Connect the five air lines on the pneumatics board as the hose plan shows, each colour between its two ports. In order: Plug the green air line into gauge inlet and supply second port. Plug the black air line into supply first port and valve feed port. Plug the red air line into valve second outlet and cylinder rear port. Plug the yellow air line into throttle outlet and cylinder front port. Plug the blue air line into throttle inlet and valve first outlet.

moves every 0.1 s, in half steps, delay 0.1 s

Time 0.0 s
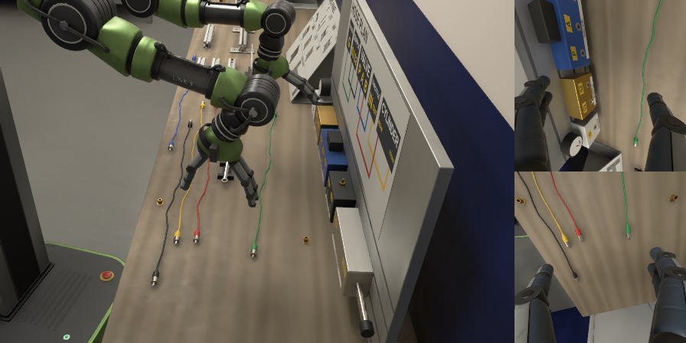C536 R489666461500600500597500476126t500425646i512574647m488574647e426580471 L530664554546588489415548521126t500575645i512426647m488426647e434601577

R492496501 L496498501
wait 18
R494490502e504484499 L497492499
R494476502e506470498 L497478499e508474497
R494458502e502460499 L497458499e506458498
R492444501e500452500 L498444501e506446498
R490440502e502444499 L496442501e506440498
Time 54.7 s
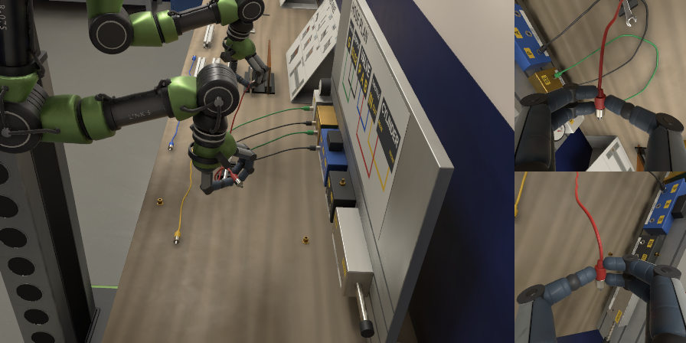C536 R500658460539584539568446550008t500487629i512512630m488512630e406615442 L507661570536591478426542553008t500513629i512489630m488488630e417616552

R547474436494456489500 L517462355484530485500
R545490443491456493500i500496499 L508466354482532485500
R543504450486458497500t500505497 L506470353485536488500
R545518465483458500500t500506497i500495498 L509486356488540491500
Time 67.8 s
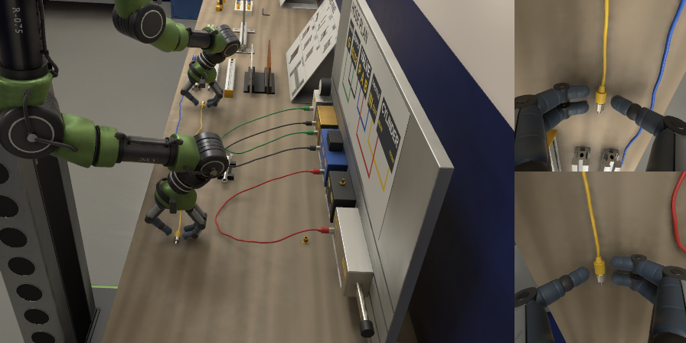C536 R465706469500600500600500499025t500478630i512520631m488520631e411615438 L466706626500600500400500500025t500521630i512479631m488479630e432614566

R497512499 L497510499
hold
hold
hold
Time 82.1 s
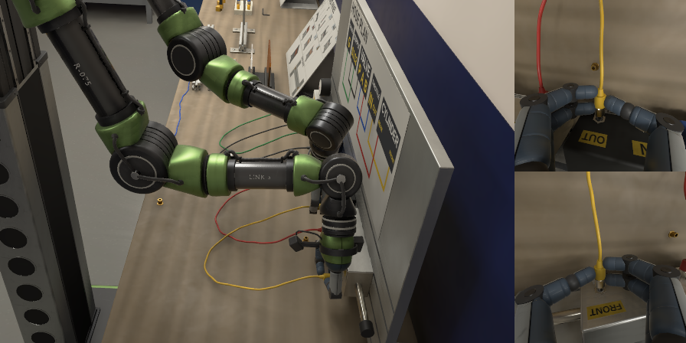C536 R544689424500598521492479598008t500486629i512511630m488512630e457631439 L545689477500598480506520598008t500513628i512488630m488488630e473615518

Rt500508495i500493496m500493497 Lt500492496i500507496m500507497
R503498501t500512492i500490494m500490494 L503496501499500503500t500488493i500511494m500510495
R504498501t500512492 L505496502t500488492i500511493
R509498501t500512492i500490494m500490494 L510496503t500488492m500511494
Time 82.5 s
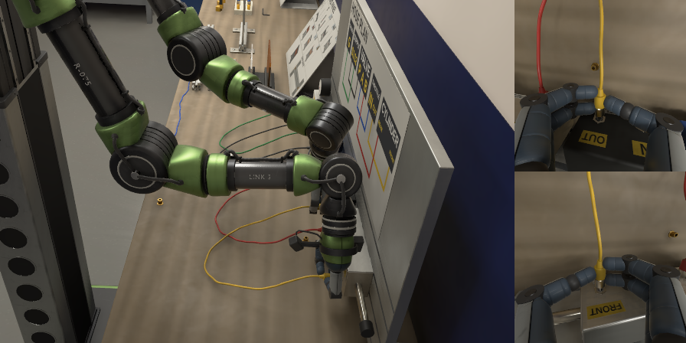C536 R544689424500598521492479598007t500487628i512511630m488511630e457631439 L545689477500598479506521598007t500512628i512489630m488488630e473615518

R513496502499498498500t500512493m500490495 L511496502m500511495
R515496501 L516496503t500488493i500511494
R518496502 L518496502
R522496501 L522496503
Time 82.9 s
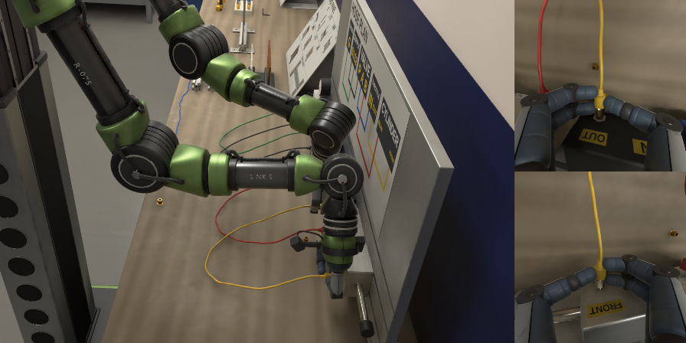C536 R545689424500598521492479597006t500488627i512511630m488511630e458630438 L545688477498598479506521598006t500512628i512489630m488488630e475613518

R524498502500500500500 L524498502
R526498501 L527496503
R529496502 L529496502
R529496502 L531496504
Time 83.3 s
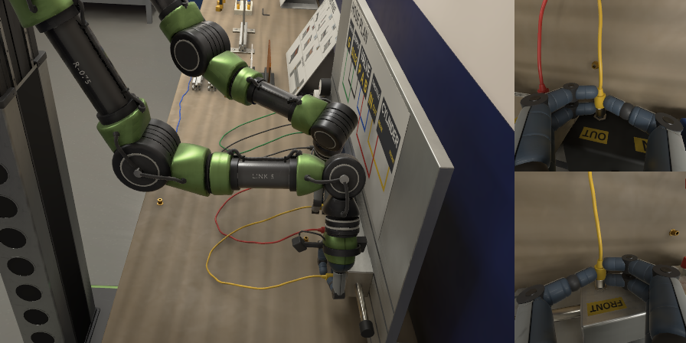C536 R546689424499598521492479597006t500488627i512511630m488511630e460630438 L546689477498598479506521598006t500512628i512489630m488489630e476612517

R524498502 L526498501t500487492
L526496501499498498500
R520496501 L522496503
R511496502 L513498502
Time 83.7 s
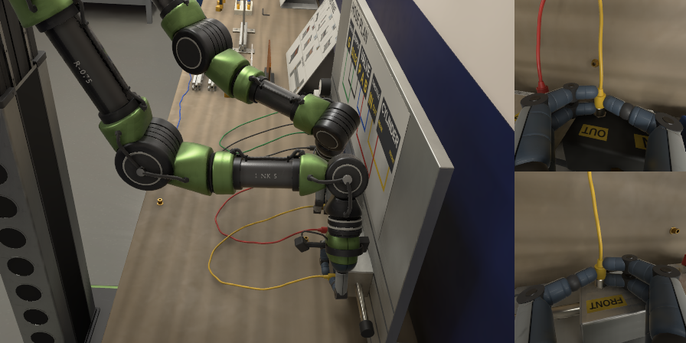C536 R547689424499598521492479597006t500488627i512511630m488511630e461629438 L547688477498598479506521598006t500512628i512489630m488489630e478610516

R503498501 L505498502
R496498501 L497498503
R490498502 L492498503
hold
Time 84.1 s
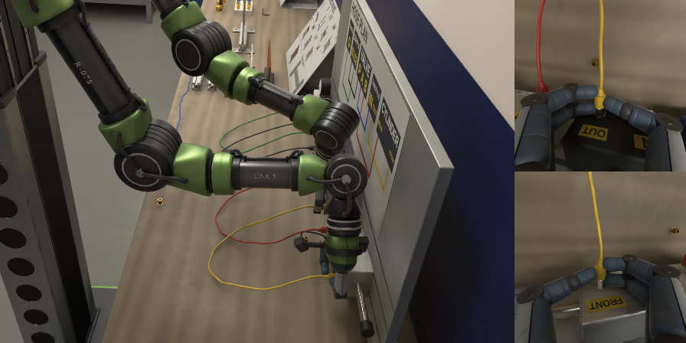C536 R547689424500598521492479597006t500488627i512511630m488511630e460630438 L547688477499598479506521598006t500512628i512489630m488488630e476612517

hold
hold
hold
R497498503t500511493i500491495m500491495 L497498503
